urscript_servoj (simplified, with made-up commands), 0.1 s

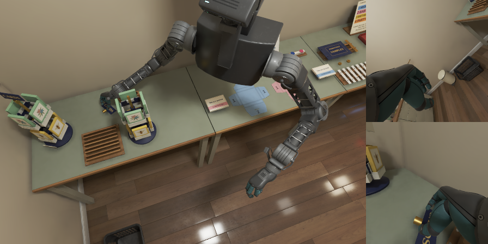R joints -22 26 28 83 -8 -49 106, 306 -714 45, 44 -13 -89, -28 -96 0, 27, tips 15 18 125, 15 75 126, 6 44 74, -10 40 66. L joints -15 44 6 126 39 -50 -21, 492 335 281, 42 20 -89, -76 60 -22, 24, tips 15 -27 125, 24 -66 126, 6 -66 125, -10 -40 66. Torso joints 552. Base. Camera 794 137 1311, -42 -21 -88, -43 90 -1
right: servoj([-0.3922, 0.4544, 0.4969, 1.4409, -0.1366, -0.8564, 1.8586])
right: rq_move(184)
right: set_thumb([0.015, 0.018, 0.125])
right: set_index([0.015, 0.075, 0.126])
right: set_middle([0.006, 0.044, 0.074])
right: set_ring([-0.010, 0.040, 0.066])
left: servoj([-0.2648, 0.7648, 0.1050, 2.2048, 0.6722, -0.8792, -0.3680])
left: rq_move(191)
left: set_thumb([0.015, -0.027, 0.125])
left: set_index([0.024, -0.066, 0.126])
left: set_middle([0.006, -0.066, 0.125])
left: set_ring([-0.010, -0.040, 0.066])
set_torso([0.552])
set_base([0.000, 0.000, 0.0000])

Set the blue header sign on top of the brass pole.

right: servoj([-0.3245, 0.4537, 0.4701, 1.3384, -0.1744, -0.8083, 1.8719])
right: rq_move(204)
right: set_thumb([0.015, 0.023, 0.125])
right: set_index([0.015, 0.070, 0.126])
left: servoj([-0.2637, 0.7651, 0.1047, 2.2042, 0.6725, -0.8794, -0.3681])
left: rq_move(190)
left: set_middle([0.006, -0.067, 0.125])
set_base([0.000, 0.000, -0.0003])
